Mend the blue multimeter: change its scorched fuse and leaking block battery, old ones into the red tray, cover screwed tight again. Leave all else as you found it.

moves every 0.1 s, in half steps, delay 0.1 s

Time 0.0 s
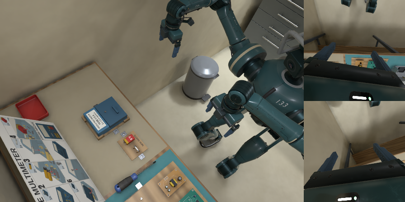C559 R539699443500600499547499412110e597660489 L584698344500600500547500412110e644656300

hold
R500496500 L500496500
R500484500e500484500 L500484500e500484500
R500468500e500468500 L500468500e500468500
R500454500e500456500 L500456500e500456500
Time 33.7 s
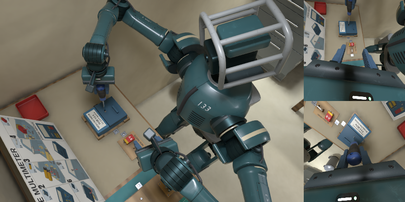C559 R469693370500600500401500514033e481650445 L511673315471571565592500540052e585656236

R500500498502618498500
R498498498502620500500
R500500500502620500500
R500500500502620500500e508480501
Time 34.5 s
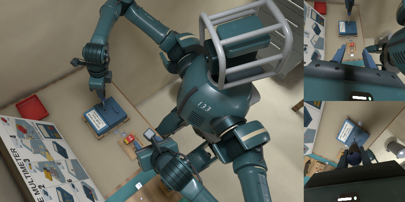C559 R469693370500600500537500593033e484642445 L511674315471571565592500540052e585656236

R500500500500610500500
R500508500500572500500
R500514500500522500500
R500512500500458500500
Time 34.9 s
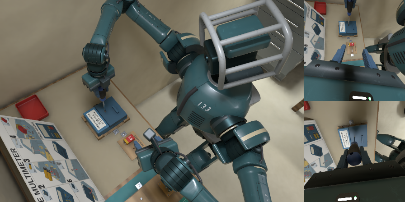C559 R469694370500600500570500572033e485640445 L511673315471571565592500540052e585656236

R498508500500408500500e492514501
R498508500500384500500e492516501
R498508500498380500500e492518501
R500508500498380502500
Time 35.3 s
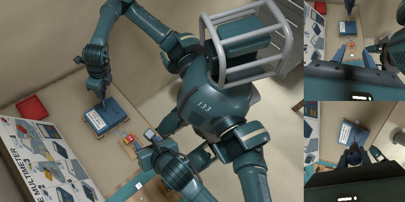C559 R469694370500600500508500600033e483643444 L511674315471571565592500540052e585656236

R500508500498378502500
R498508500498378502500
R498508500498378500500e493520505
R498508500496378501500e495518505
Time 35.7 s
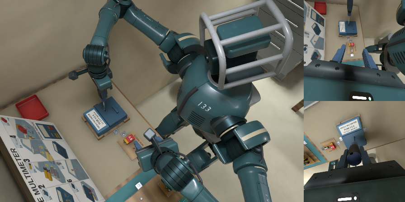C559 R470694370500600501429500571033e482647444 L511673315471571565592500540052e585656236

R498508500496378501500e495518505
R498508500496378501500
R498508500498380500500
R500508500498378500500
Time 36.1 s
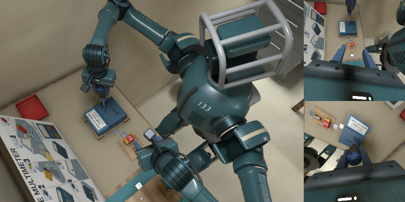C559 R469694370500600501401500483033e480650444 L511673315471571565592500540052e585656236

R500508500498378500500e494520503
R498508500496378501500e497516505
R498508500498378498500e496514503
R498508500498378500500e496516503
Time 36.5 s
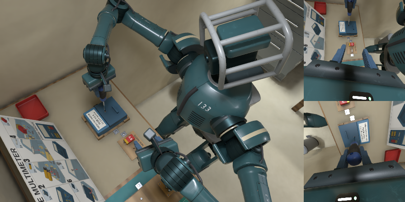C559 R469694371500600500440500420033e479653444 L511673315471571565592500540052e585656236

R500508500498378500500e494520499
R500508500498380500500e494520501
R498508500498380498500e496516501
R498508500500378498500
